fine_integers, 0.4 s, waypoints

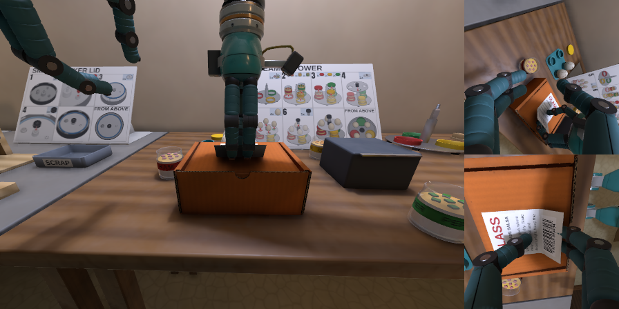R 455 -2 98, -9 0 -100, -100 -1 9, 28, tips 0 -22 146, 12 23 147, -12 24 147. L 431 160 209, 71 0 -70, 61 -50 62, 42, tips 0 30 146, 12 -29 146, -12 -29 146. Base. Head 2 21. Camera 201 2 178, 93 3 -36, 3 -100 0
45455,-239,9763,21836,-21681,-1043,2849,0,-2202,14551,1151,2267,14684,-1152,2446,14704,43148,16014,20891,22370,12960,9410,4180,0,3001,14586,1152,-2894,14624,-1151,-2884,14633,0,0,0,274,3660

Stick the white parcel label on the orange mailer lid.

45465,-237,9503,21305,-21160,-2018,2682,0,-2212,14549,1151,2265,14672,-1151,2108,14717,43148,16023,20892,22367,12955,9404,4152,0,2995,14591,1152,-2848,14614,-1152,-2879,14640,2,4,0,282,3659
